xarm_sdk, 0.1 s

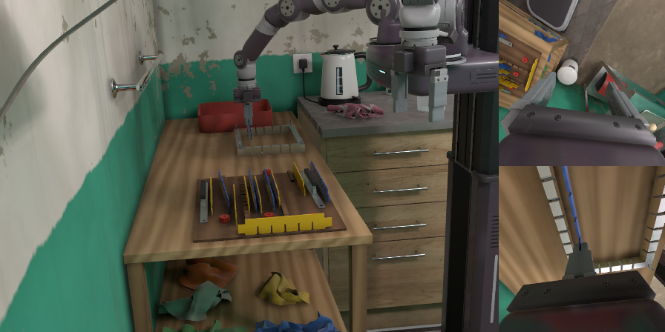R 464 -534 93, 1 1 -100, -100 0 -1, 2. L 187 433 318, -1 0 -100, -35 94 0, 94. Base. Camera 560 1507 571, -4 -95 -30, -100 6 -6
right.set_servo_cartesian([464.2, -534.2, 92.6, -179.6, 0.3, -89.8])
right.set_gripper_position(20)
left.set_servo_cartesian([186.5, 432.7, 317.7, -180.0, -0.3, -159.5])
left.set_gripper_position(850)
base.move(0.0, 0.0, 0.0)

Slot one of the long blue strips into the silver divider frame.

right.set_servo_cartesian([461.6, -534.0, 78.1, -179.7, 0.4, -89.8])
right.set_gripper_position(0)
left.set_servo_cartesian([186.5, 432.6, 317.7, -179.9, -0.4, -159.5])
